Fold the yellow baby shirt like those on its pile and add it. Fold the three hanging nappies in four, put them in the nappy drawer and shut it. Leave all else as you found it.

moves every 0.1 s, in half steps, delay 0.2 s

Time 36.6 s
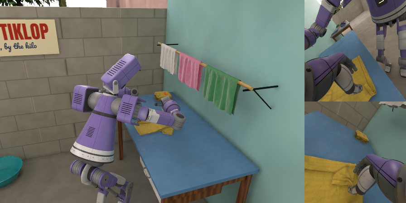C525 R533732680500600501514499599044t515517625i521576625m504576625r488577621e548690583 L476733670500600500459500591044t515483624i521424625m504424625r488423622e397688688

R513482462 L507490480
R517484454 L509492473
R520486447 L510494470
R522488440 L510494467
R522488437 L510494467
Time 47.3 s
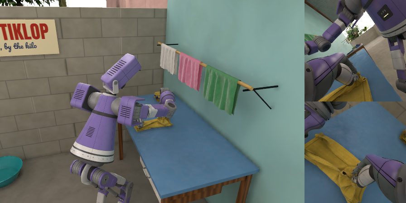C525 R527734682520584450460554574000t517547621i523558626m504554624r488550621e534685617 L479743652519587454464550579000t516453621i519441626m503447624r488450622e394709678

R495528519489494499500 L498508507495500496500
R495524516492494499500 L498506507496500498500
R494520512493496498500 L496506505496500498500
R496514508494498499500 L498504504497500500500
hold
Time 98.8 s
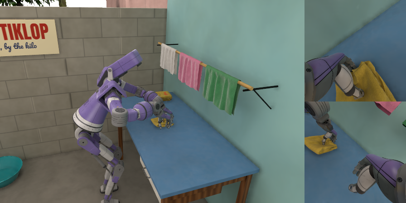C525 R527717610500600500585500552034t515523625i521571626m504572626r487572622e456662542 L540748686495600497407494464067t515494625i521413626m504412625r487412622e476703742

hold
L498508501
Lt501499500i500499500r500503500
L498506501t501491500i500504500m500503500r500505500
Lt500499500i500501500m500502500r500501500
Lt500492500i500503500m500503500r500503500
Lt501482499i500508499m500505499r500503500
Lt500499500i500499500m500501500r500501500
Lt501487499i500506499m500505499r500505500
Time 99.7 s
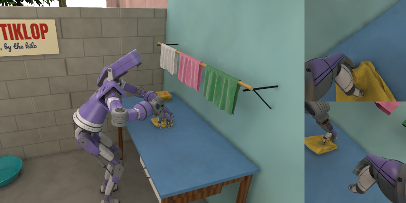C525 R527717610500600500585500552034t515523625i521571626m504572626r487572622e456662542 L540748686495600497407494464062t515492624i521416626m504415625r487416622e476703742

Lt502478497i500512499m501509499r500507500
Lt502480497i500511499m501508499r500506500
Lt501488499i500506500m500506500r500506500
Lt500497500i500501500m500502500
L498506501t500504501i500497500m500499500r500499500
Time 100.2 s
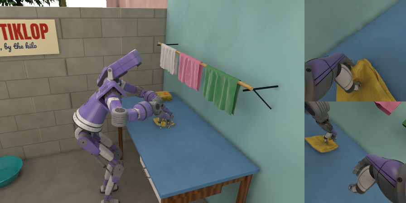C525 R527717610500600500585500552034t515523625i521571626m504572626r487572622e456662542 L540748686495600497407494464031t515473623i521429625m504425624r487425622e476703742

Lt500510502i500493501m500496501r500495500
Lt500512502i500493501m500495501r500494500
Lt500512501
L497508500t500511501
Lt500510500
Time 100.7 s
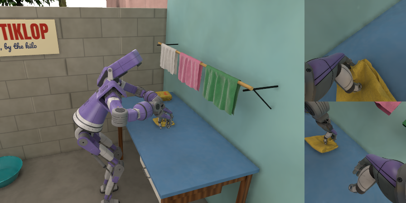C525 R527717610500600500585500552034t515523625i521571626m504572626r487572622e456662542 L540747686495600497407495464045t515481624i521422626m504421625r487421622e476703742

hold
Lt500501500i500501500r500502500
Lt501491499i500505499m500502499r500506500
Lt501482498i500509499m500504499
Lt502475496i500512498m500507499
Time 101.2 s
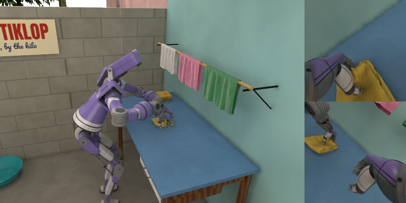C525 R527717610500600500585500552034t515523625i521571626m504572626r487572622e456662542 L540748686495600497407494464050t515487624i521422626m504421625r487421622e476703742

Lt503472493i500513497m500508498r500503500
Lt502483496i500509498m500507499r500505500
Lt500495500i500504500m500504500r500507500
L498506501t500502502i500501501m500502501r500506500
Lt500504502r500505500
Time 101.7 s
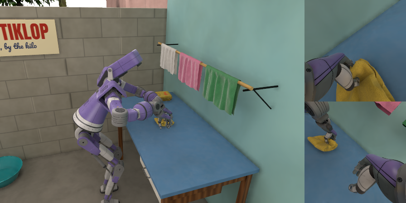C525 R527717610500600500585500552034t515523625i521571626m504572626r487572622e456662542 L540748686495600497407494464015t516463620i521435623m504430623r487429622e476703742

Lt499505502m500501501r500504500
L497508500t499505502i500501500
Lt499508502i500498500m500499500r500499500
Lt499511502i500495500m500498500r500495500
Lt499512503i500495501m500497501r500494499
Lt499512503i500496501r500495499
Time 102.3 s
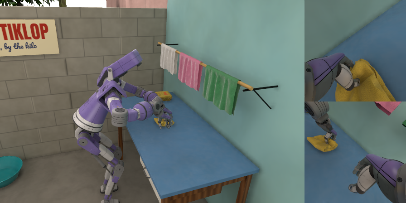C525 R527717610500600500585500552034t515523625i521571626m504572626r487572622e456662542 L540748686496600497407495464019t516466622i521433625m504431625r487434622e476703742

Lt500512502i500499500m500499500r500498500
L497508500t500507501i500502500m500502500r500502500
Lt500506501
Lt500500501i500504500m500504500r500504500
L496508501t501491499i500506499m500503499r500505500
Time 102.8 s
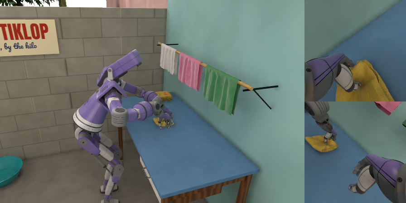C525 R527717610500600500585500552034t515523625i521571626m504572626r487572622e456662542 L540747686495600497407495464029t515474624i521430625m504430625r487430621e476703742

Lt502479494i500512497m500506498r500505500
L498508501t503474491i500514496m500508497r500504500
Lt503477491i499512496m500508498r500504500
Lt502485494i499510497r500504500
L498506501t503482492i499513496m500506498
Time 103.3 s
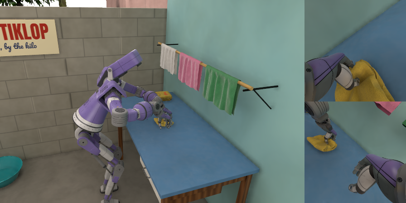C525 R527717610500600500585500552034t515523625i521571626m504572626r487572622e456662542 L539748686495600497407495464009t515461621i521438624m504437624r487435622e476703742

Lt502483493i500512496m500506498r500503500
Lt503479491i500515495m500507498r500503500
L498508501m500507498
Lt503478490i499516494m501508497r501503500
Lt503478490
L497508500t503477490m500509497r500503499
Li500517494
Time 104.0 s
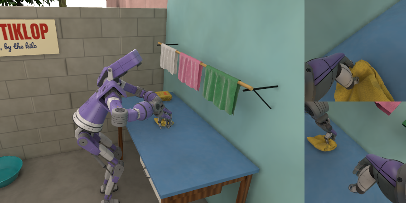C525 R527717610500600500585500552034t515523625i521571626m504572626r487572622e456662542 L539748686496600497407495464006t515460621i520439624m504439624r487440622e476703742

hold
Lt503477489r500502500
Li499518494
Lm501509497
Lt503476489
L497506500i499518493m501510496r500502499
Li499519493
Lt503475488r501503500
L498508501m501510496
hold
Lr500502499
hold
